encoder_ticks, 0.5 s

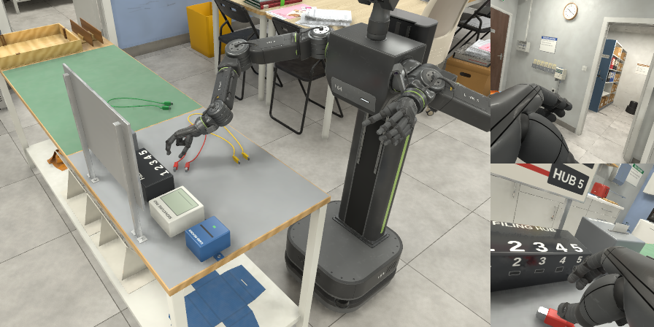R joints 77 45 -98 88 22 -65 121, 666 -271 57, 43 10 -90, 66 -72 24, 28, tips 12 33 105, 18 73 106, 3 73 105, -8 32 49, -18 31 46. L joints -13 86 40 138 39 -67 120, 487 340 397, 81 -35 -46, -52 -79 -32, 81, tips 13 10 103, 18 -89 104, 3 -89 105, -11 -90 102, -24 -88 86. Torso joints 675. Base. Camera 1230 812 912, -50 -63 -60, -79 62 1
2927,2557,932,3050,2299,1313,3428,28,12,33,105,18,73,106,3,73,105,-8,32,49,-18,31,46,1897,3031,2505,3617,2495,1282,3415,81,13,10,103,18,-89,104,3,-89,105,-11,-90,102,-24,-88,86,675,0,0,2048

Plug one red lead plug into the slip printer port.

2866,2537,930,2999,2242,1360,3463,28,12,33,105,18,73,106,3,73,105,-8,32,50,-18,32,46,1897,3030,2505,3617,2495,1282,3415,81,13,10,103,18,-89,104,3,-89,105,-11,-90,102,-24,-88,86,675,0,0,2048
